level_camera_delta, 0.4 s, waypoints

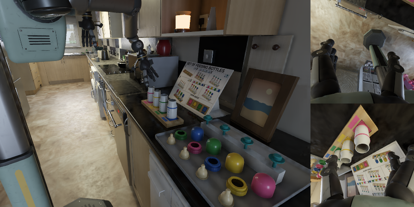R -29 255 1023, 34 94 -10, 27 0 96, 126, tips 0 -74 146, 23 102 129, 0 73 147, -23 101 131. L -412 32 1103, 0 100 1, 63 1 -77, 126, tips 0 76 145, 23 -74 147, 0 -74 147, -23 -74 147. Base. Camera 1331, 0 37 93, 100 0 0

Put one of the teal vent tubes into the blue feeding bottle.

R542490447500500500475t500514499i500500500m500484499r500502498 L500500500 B500500500
